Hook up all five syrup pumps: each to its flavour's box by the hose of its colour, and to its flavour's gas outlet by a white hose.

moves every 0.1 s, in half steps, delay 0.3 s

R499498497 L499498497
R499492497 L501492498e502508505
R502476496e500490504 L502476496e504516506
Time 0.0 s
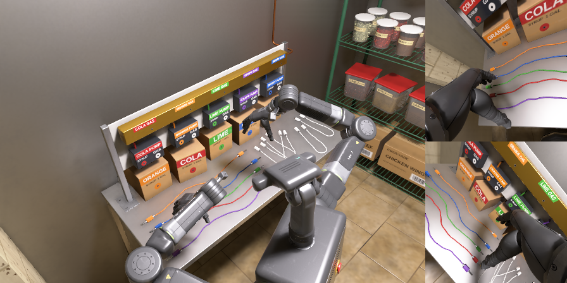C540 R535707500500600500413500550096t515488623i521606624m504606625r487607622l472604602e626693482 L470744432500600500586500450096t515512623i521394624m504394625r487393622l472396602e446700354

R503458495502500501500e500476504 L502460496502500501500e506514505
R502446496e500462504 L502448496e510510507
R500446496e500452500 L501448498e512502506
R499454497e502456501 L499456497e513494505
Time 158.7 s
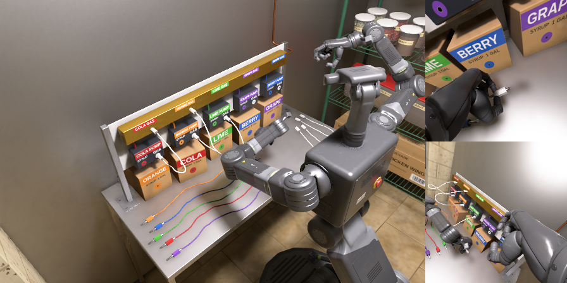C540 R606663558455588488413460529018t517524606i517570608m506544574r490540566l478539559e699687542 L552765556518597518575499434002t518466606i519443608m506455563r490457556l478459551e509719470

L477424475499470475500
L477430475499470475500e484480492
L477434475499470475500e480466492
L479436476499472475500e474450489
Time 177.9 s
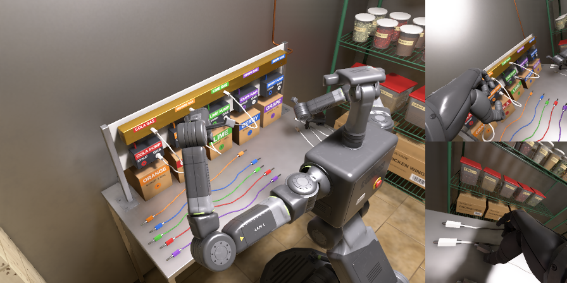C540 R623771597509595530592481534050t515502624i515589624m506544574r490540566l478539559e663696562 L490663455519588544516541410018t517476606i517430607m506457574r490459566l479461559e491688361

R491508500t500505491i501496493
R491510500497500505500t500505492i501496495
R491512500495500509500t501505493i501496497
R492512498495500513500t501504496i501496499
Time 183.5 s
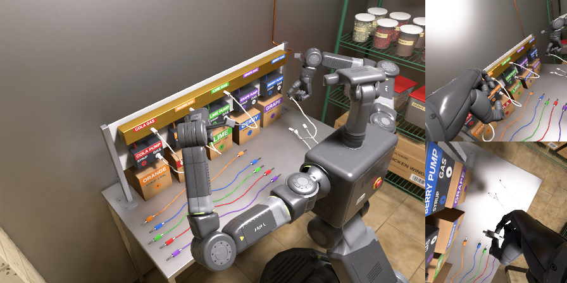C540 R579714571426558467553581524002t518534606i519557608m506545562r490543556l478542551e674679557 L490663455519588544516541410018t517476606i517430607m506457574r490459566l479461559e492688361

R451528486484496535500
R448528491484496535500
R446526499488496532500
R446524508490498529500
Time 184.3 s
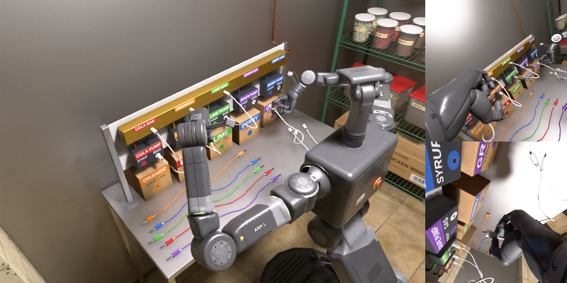C540 R557723565411509455507600506002t517534606i519557608m506545562r490543556l478542551e672691559 L490663455519588544516541410018t517476606i517430607m506457574r490459566l479461559e492688361

hold
hold
R502498501
hold
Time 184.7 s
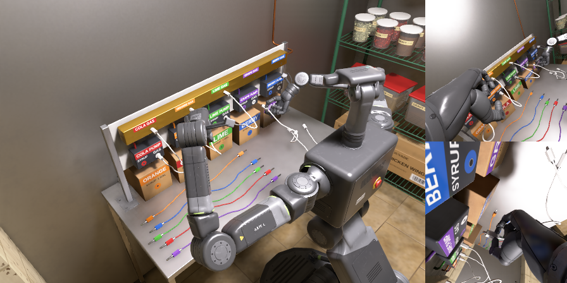C540 R551724568411504455503600504002t517534606i519557608m506545562r490543556l478542551e667693561 L489663455519588544516541410018t517476606i517430607m506457574r490459566l479461559e492688361

hold
hold
hold
R500500500495498497500
R499500502490496493500e484492505
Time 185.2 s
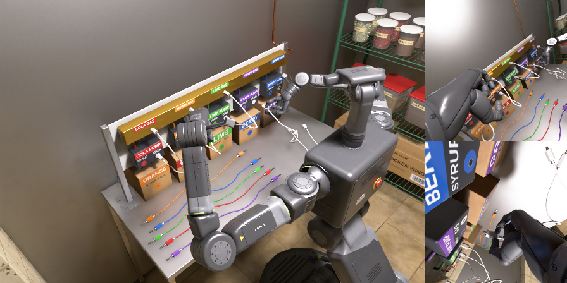C540 R551724568411505455503600504002t517534606i519557608m506545562r490543556l478542551e667693561 L490663455519588544516541410018t517476606i517430607m506457574r490459566l479461559e492688361

R498500504488496489500
R498498504488496489500
R499498502488496489500
R497498501490496493500
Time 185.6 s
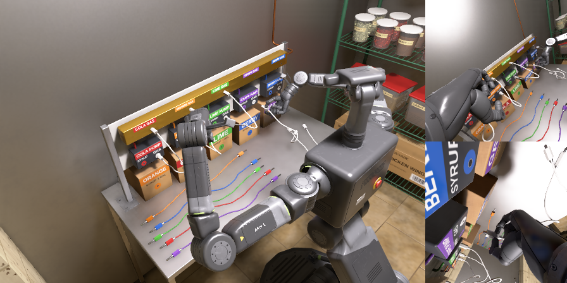C540 R550724568412505454506600500002t517534606i519557608m506545562r490543556l478542551e665693561 L490663455519588544516541410018t517476606i517430607m506457574r490459566l479461559e491688361

R500500500496498495500
R500500500t502516491
hold
hold
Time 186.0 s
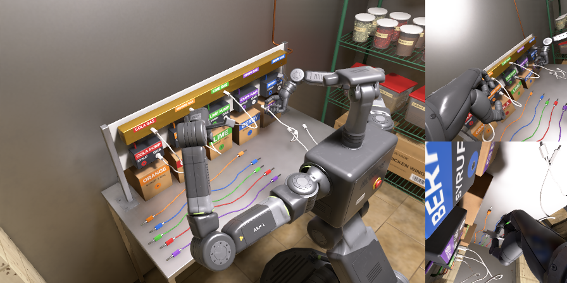C540 R550724569413508451513599493002t517534606i519557608m506545562r490543556l478542551e661692562 L490663455519588544516541410018t517476606i517430607m506457574r490459566l479461559e491689362

R495498509
R486498518
R482498522497500501500
R482496522
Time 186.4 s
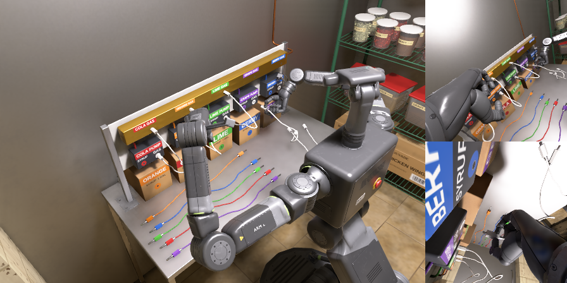C540 R550725569413508451513599493002t517534607i519557608m506545562r490543556l478542551e661692562 L490663455519588544516541410018t517476606i517430607m506457574r490459566l479461559e491689362

R485496521
R485498520
R490498515500500500500
R492498512
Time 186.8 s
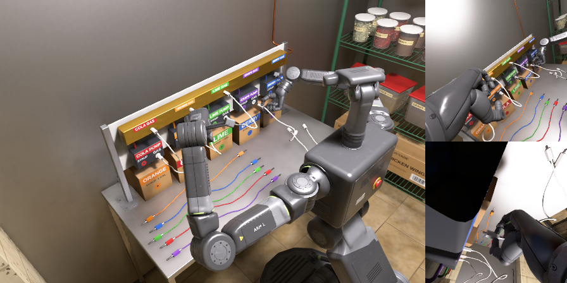C540 R546724573413507450513599492002t517534607i519557608m506545562r490543556l478542551e656692563 L489663455519588544516541410018t517476606i517430607m506457574r490459566l479461559e491689362

R494498508
R494500508
R495500506
R496498507
